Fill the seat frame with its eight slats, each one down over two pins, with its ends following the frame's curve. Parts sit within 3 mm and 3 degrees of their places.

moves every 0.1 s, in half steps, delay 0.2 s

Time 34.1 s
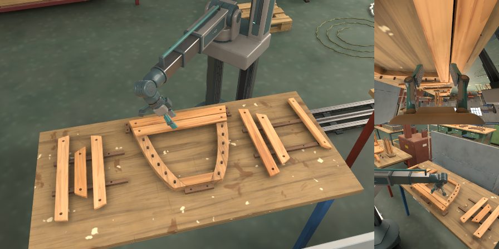C547 R477768506549587500498500600061e463719527

R364498433498552498500
R362498433498552498500
R363498435498552500500
R363500435500552500500
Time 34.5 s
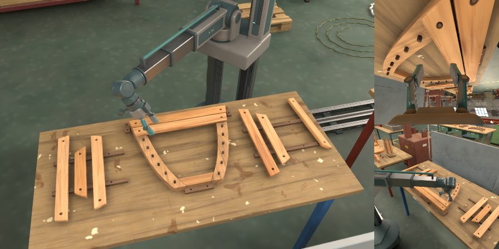C547 R458768496548587488524500597061e443718523

R363500435500552500500
R364500433498552500500
R362500433498552500500
R361502435498552500500
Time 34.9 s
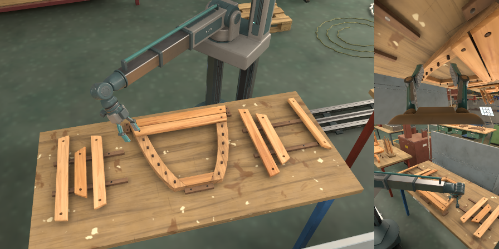C547 R435768485543587474551500586061e425718518

R364504433498552500500
R364504433498552500500
R366504431498552500500
R364506431500552500500
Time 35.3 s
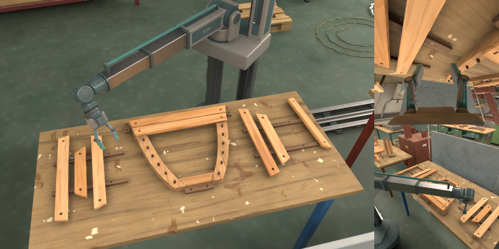C547 R410768473532586461577501564061e409719513

R364508429500552500500
R366510429498552500500
R378512431498546500500
R393512437498538500500
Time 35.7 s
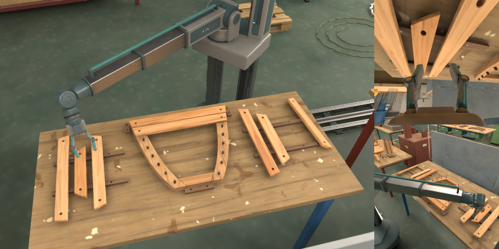C547 R388769461520586453592500539061e394720506

R420510451500526500500
R446506466
R472504482
hold
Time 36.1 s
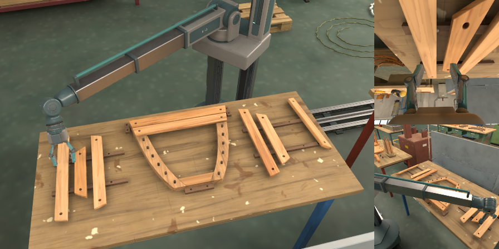C547 R374771453512586450597500524061e384722498

R496500497
hold
hold
R501510494
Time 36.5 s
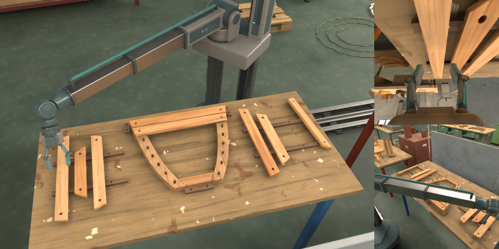C547 R371771451511586450598500522061e383722497

R504522486
R505538478
R506546473
R505542475
R505532480
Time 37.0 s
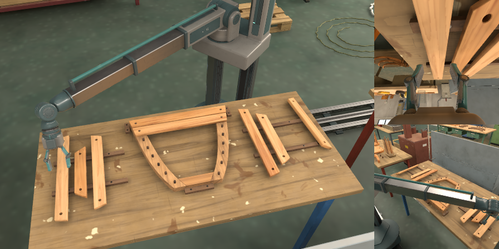C547 R372775449511586450598500522061e383726495

R503518490
hold
hold
hold
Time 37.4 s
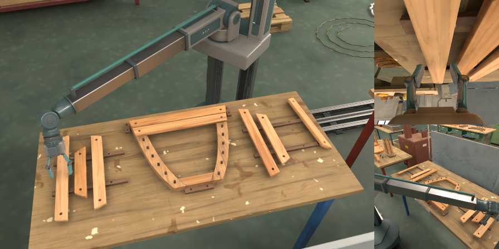C547 R372780446511586450598500522061e384730492

R500500500500500500460
R500500500500500500460
R500500500500500500460
R500500500500500500460
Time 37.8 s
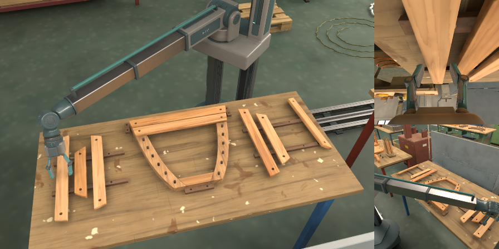C547 R373780446511586450598500522053e384730492

R500500500500500500490
R500500500500500500490
R500498500500500500490
R502482500
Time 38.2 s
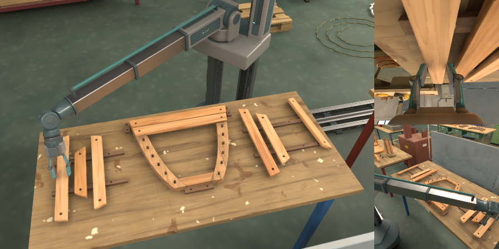C547 R373780446511586450598500522046e384730492

R510462503500498500500
R534438515500490500500
R565424529500478500500
R595432543500466500500
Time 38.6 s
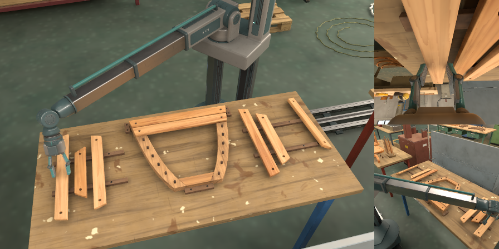C547 R374775447512586450597500524046e385726493

R614448552498458500500
R625466557500454500500
R631478558500452500500
R635486559500450500500
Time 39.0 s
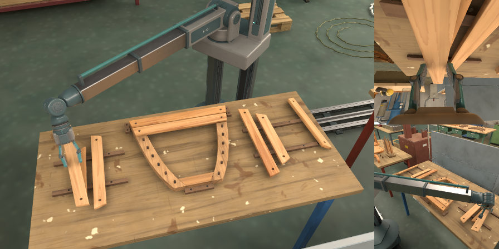C547 R391766455522586454590500544046e396717499

R635490559500450500500
R633492560500450498500
R633492560500452498500
R633494560500452498500
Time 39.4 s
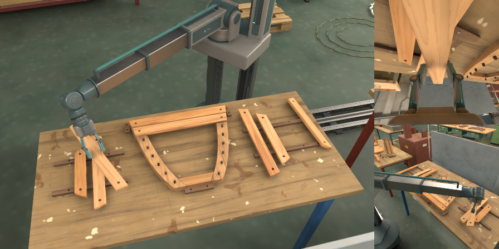C547 R413764464534586462574501567046e411716505

R635496561500450500500
R633496560500450500500
R633496560500450500500
R633498560500452500500
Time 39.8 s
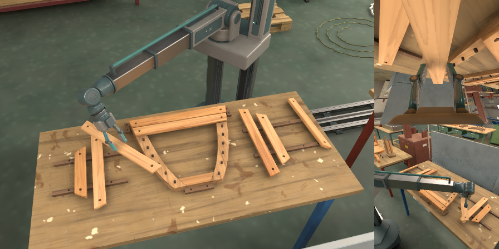C547 R435764474543586473553500585046e426715509

R633498560500452500500
R633500560500452500500
R631500562502450500500
R633502562502450498500
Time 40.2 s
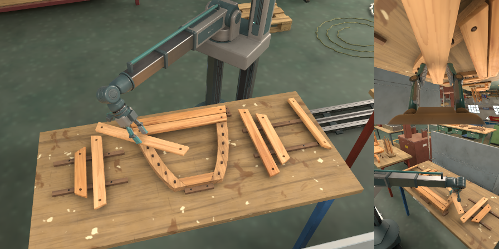C547 R457763484549586485527501596046e444715513

R631502560500450498500
R631506560500452498500
R629510560500452500500
R616520554500460500500
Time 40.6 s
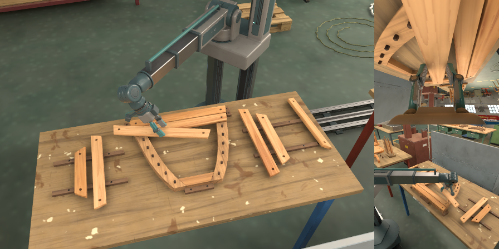C547 R479764494551586500499500600046e463716516

R597532545500468500500
R564538531
R536536517500490500500
R515524506
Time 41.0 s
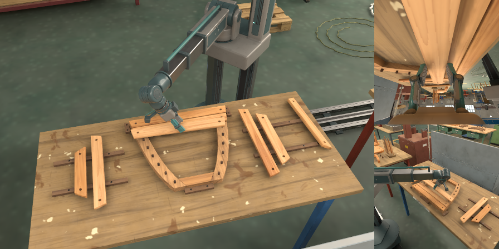C547 R497769503550586511479500598046e479719519

hold
hold
hold
hold
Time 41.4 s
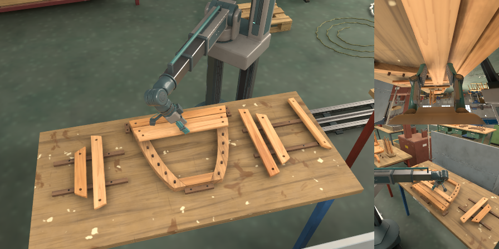C547 R498772503550586511478500597046e480722519

R500502500
R500504500502500498500
R498508500
R498510500
R500512500
R500510500
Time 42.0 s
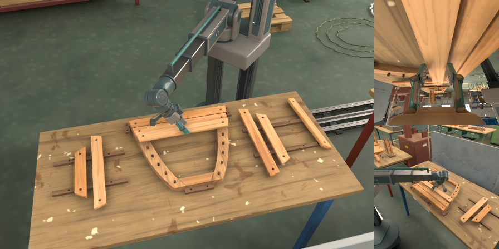C547 R498773503550586512478500597046e480723519

R500510500
R500510500
R500508500
hold
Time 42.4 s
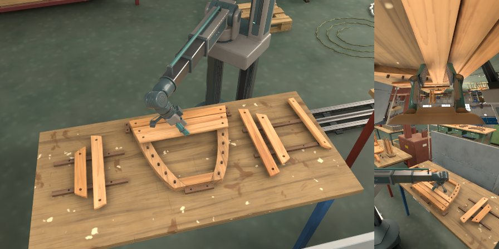C547 R498775503550586512478499597046e480725519

R500502500
hold
hold
R500502500500500500515
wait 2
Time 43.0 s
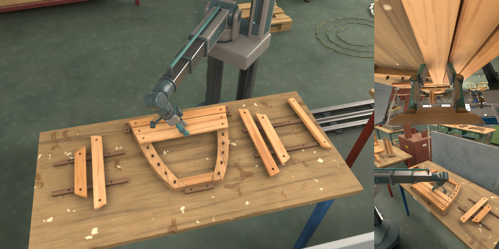C547 R498775503550586512478499597046e480726519

hold
hold
hold
R504490501500502500500
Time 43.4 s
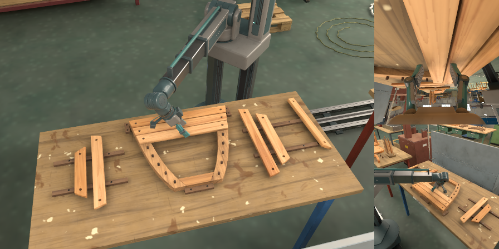C547 R498776503550586512478499597061e480726519

R510474499500504500500
R526464500500512500500
R547462498500526500500
R567468497500538502500
R579478497500546502500
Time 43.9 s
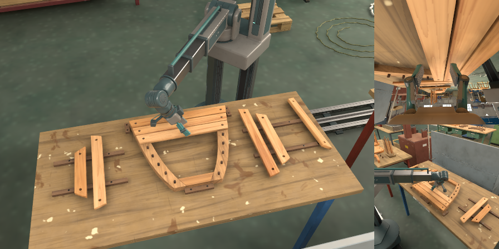C547 R500772503551586510481499598061e483722520

R585486497500548502500
R587492498500550500500
R587496498500550500500
R587496498500550500500
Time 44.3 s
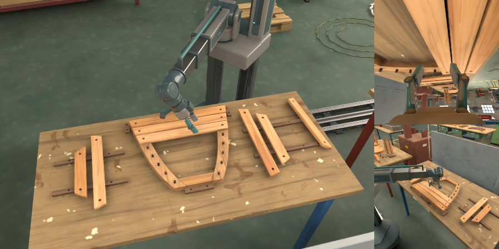C547 R514768503550586496510499599061e495719528

R587498498500550500500
R587498498500550500500
R587500498502552500500
R587500498502552502500
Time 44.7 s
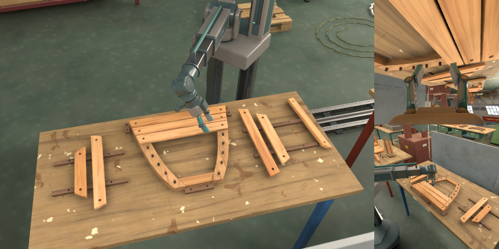C547 R529768502547587482538499593061e510718536

R587500498500550502500
R587500498500550502500
R585500499500550500500
R587502498500550500500
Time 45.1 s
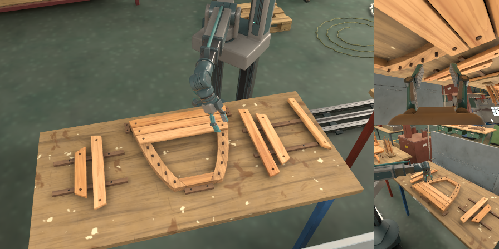C547 R541768502540587472560499580061e526718543

R587502496500550500500
R587504496500550500500
R586506493500550500500
R584508493500550500500
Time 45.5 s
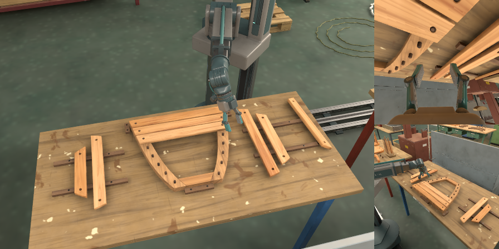C547 R557768501528588461582499557061e543718548

R582508491500548502500
R578510490500546502500
R568510489500536500500
R556510491500524500500
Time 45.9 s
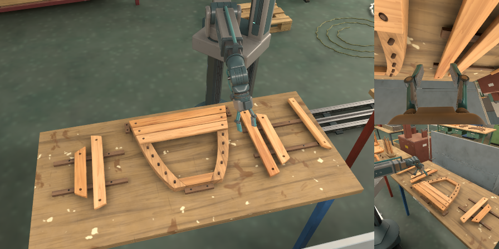C547 R571770500515588455595500533061e559719550

R537506493
R521504497
hold
hold
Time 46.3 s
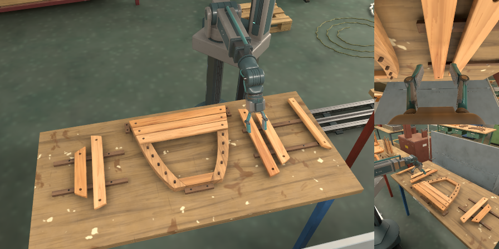C547 R578771499510588454597500522061e568720550

hold
R501510494
R502522488
R505538478
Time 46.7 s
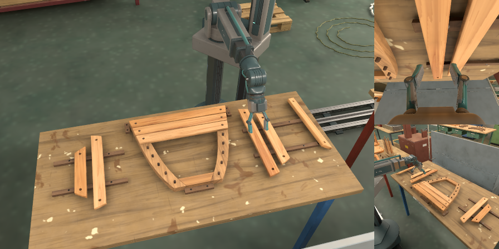C547 R579772498510588454597500522061e568721550

R505548475
R505544476
R504532484
R503518490
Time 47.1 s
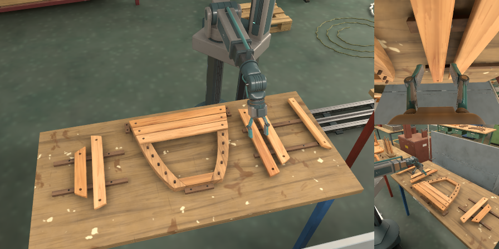C547 R579778495510588454597500522061e569726546

hold
R500502498
hold
hold
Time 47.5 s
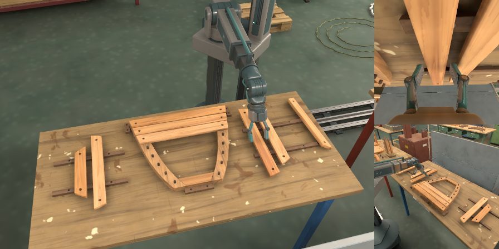C547 R580780494510588454597500523061e569728545

R500500500500500500460
R500500500500500500460
R500500500500500500460
hold
R500500500500500500460
R500500500500500500490
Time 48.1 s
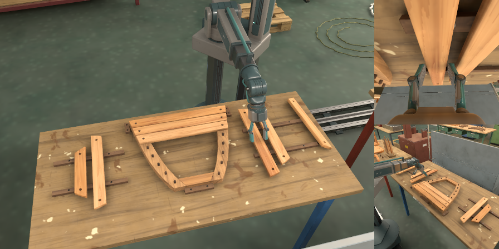C547 R580780494510588454597500523046e569728545

R500500500500500500490
R500500500500500500490
R498490500
R496472501
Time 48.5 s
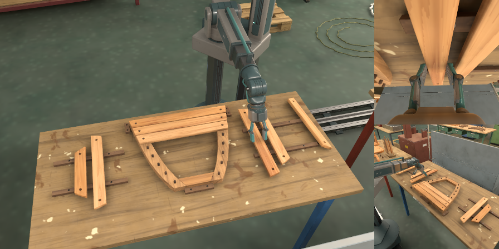C547 R580780494510588454597500523046e569728545

R486450500500508500500
R468432500500522500500
R448430497500536500500
R430440497500546500500
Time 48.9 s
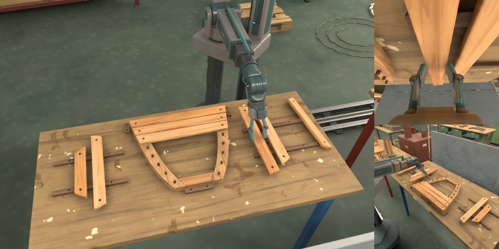C547 R578774494508588453598500518046e568723545

R416458497500550500500
R408472496500552500500
R404482495498552500500
R404486495498552500500
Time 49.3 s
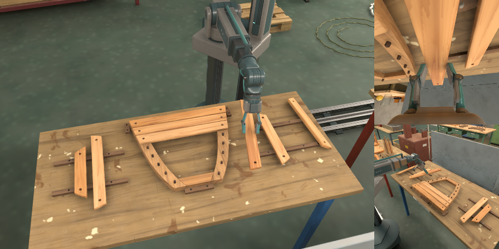C547 R565766493496588453600500492046e564716545

R404490497500552500500
R404494497500552500500
R404496497500552502500
R404496497500552502500
